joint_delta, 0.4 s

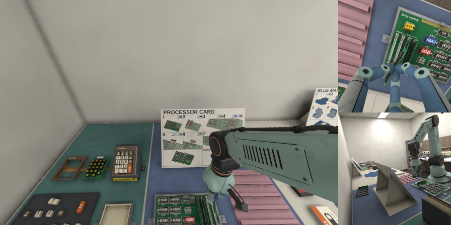R joints -9 -10 130 -3 53 -66, 269 41 100, -8 -2 -100, 22 98 -4, 0, tips 0 -9 145, 6 4 144, -4 4 146. Torso joints 154. Base. Camera 70 207 600, 83 -3 -56, -4 -100 0

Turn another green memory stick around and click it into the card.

R485532550498433403527t500524484i474484477m528482473
